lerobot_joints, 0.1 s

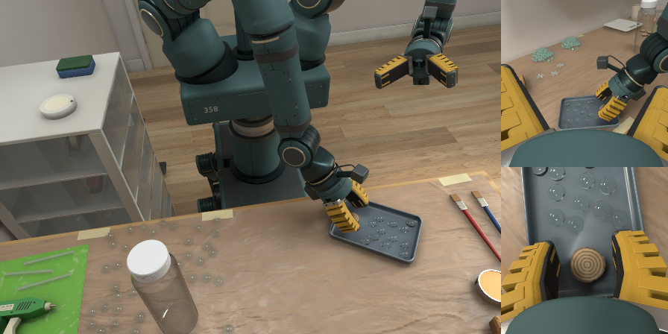R joints -37 67 -15 110 148 26 6, 511 154 32, 37 54 -76, 83 -56 0, 48. L joints 47 18 -6 146 91 76 -16, 387 278 253, 81 -58 -7, -57 -78 -26, 87. Torso joints 86. Camera 954 -79 661, -70 4 -71, 13 99 -7
{"right_j1.pos": -36.5, "right_j2.pos": 66.5, "right_j3.pos": -14.6, "right_j4.pos": 109.8, "right_j5.pos": 148.1, "right_j6.pos": 26.2, "right_j7.pos": 6.3, "right_grip.pos": 55, "left_j1.pos": 47.0, "left_j2.pos": 18.2, "left_j3.pos": -5.8, "left_j4.pos": 146.4, "left_j5.pos": 91.2, "left_j6.pos": 75.7, "left_j7.pos": -16.2, "left_grip.pos": 100, "t1.pos": 86.4}

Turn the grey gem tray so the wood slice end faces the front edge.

{"right_j1.pos": -36.3, "right_j2.pos": 68.0, "right_j3.pos": -14.5, "right_j4.pos": 108.6, "right_j5.pos": 148.7, "right_j6.pos": 26.4, "right_j7.pos": 5.9, "right_grip.pos": 53, "left_j1.pos": 47.0, "left_j2.pos": 18.2, "left_j3.pos": -5.8, "left_j4.pos": 146.4, "left_j5.pos": 91.1, "left_j6.pos": 75.7, "left_j7.pos": -16.1, "left_grip.pos": 100, "t1.pos": 86.3}
